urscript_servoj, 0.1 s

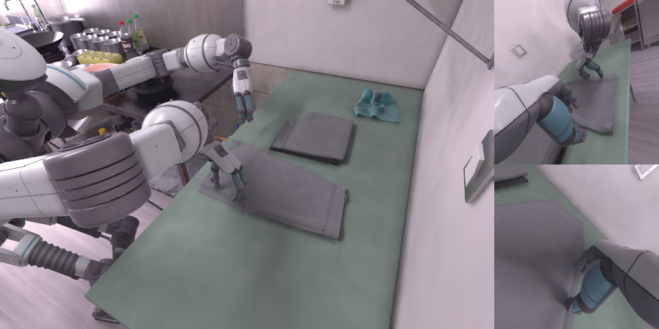R joints 146 16 -114 113 -104 99 -56, 667 6 37, -9 -19 -98, 83 -56 3, 70, tips 22 13 153, 30 103 154, 6 104 155. L joints 105 66 -55 99 118 -73 -47, 717 300 134, 4 -17 -98, -22 96 -18, 49, tips 21 -23 153, 30 -93 154, 5 -93 155. Torso joints 269. Base. Camera 785 -590 697, -6 73 -68, 100 3 -5
servoj([2.5566, 0.2835, -1.9821, 1.9711, -1.8093, 1.7242, -0.9732]) # right
rq_move(105) # right
set_thumb([0.022, 0.013, 0.153]) # right
set_index([0.030, 0.103, 0.154]) # right
set_middle([0.006, 0.104, 0.155]) # right
servoj([1.8336, 1.1450, -0.9605, 1.7303, 2.0556, -1.2761, -0.8288]) # left
rq_move(149) # left
set_thumb([0.021, -0.023, 0.153]) # left
set_index([0.030, -0.093, 0.154]) # left
set_middle([0.005, -0.093, 0.155]) # left
set_torso([0.269])
set_base([0.000, 0.000, 0.0000])

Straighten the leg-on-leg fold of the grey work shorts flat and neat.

servoj([2.5364, 0.2797, -1.9866, 1.9721, -1.8239, 1.7231, -0.9616]) # right
servoj([1.8312, 1.1451, -0.9615, 1.7301, 2.0550, -1.2743, -0.8304]) # left
set_middle([0.005, -0.092, 0.155]) # left
set_torso([0.270])
set_base([0.000, 0.000, 0.0001])
